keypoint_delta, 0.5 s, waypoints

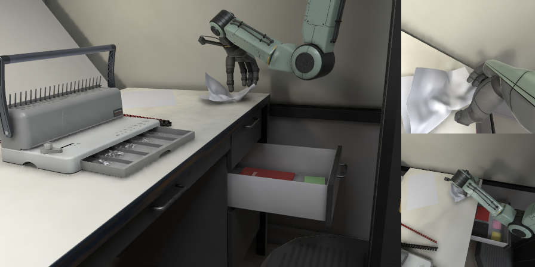R 136 241 1493, 3 100 4, 59 -5 81, 85, tips 20 4 148, 27 109 150, 5 108 150, -16 109 146. Camera 619, -1 27 96, 100 3 0

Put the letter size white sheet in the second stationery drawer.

R486527496488501524523499477t500500500i500500500m500500500r500500500
